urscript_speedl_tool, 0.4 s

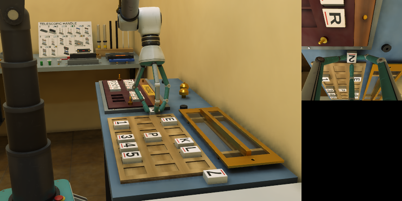R 12 340 1023, 6 95 -30, 94 -15 -30, 32, tips 0 -24 199, 19 13 199, -17 10 198. Base. Camera 360, 0 29 96, 100 0 0

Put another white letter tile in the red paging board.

speedl(in_tool([-0.011, 0.005, -0.051, 0.00, 0.00, 0.00]), a=5)
rq_move(235)
set_thumb([0.000, 0.000, 0.000])
set_index([-0.002, -0.006, 0.000])
set_middle([0.003, -0.002, 0.000])
set_base([0.000, 0.000, 0.000])
